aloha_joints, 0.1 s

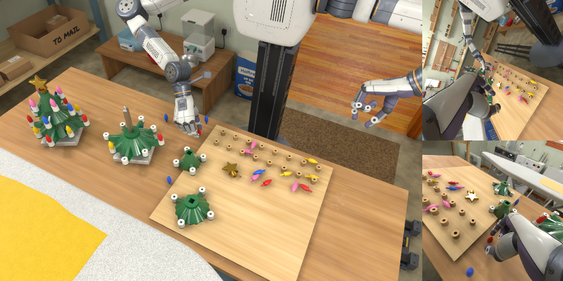R joints 57 53 -90 116 -144 39 -113, 462 -95 32, -12 33 -94, 94 34 0, 13, tips 15 27 124, 15 67 125, 6 44 74, -10 40 66, -22 39 59. L joints 98 82 -88 96 132 -86 -100, 459 380 303, 32 -13 -94, 35 94 -1, 11, tips 15 -29 125, 15 -65 126, 6 -43 74, -10 -40 66, -22 -39 60. Torso joints 720. Base. Camera 1127 301 843, -59 -31 -74, -46 89 0
[1.718, 1.428, -1.530, 1.678, 2.307, -1.501, -1.752, 0.11, 0.015, -0.029, 0.125, 0.015, -0.065, 0.126, 0.006, -0.043, 0.074, -0.010, -0.040, 0.066, -0.022, -0.039, 0.060, 0.988, 0.919, -1.565, 2.019, -2.505, 0.680, -1.968, 0.13, 0.015, 0.027, 0.124, 0.015, 0.067, 0.125, 0.006, 0.044, 0.074, -0.010, 0.040, 0.066, -0.022, 0.039, 0.059, 0.720, 0.000, 0.000, 0.000]

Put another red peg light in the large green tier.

[1.717, 1.428, -1.532, 1.679, 2.306, -1.499, -1.754, 0.11, 0.015, -0.028, 0.125, 0.015, -0.064, 0.126, 0.006, -0.043, 0.074, -0.010, -0.040, 0.066, -0.021, -0.039, 0.060, 0.995, 0.917, -1.581, 2.015, -2.517, 0.671, -1.955, 0.14, 0.015, 0.027, 0.124, 0.015, 0.067, 0.125, 0.006, 0.044, 0.074, -0.010, 0.040, 0.066, -0.021, 0.039, 0.059, 0.721, 0.000, 0.000, 0.000]
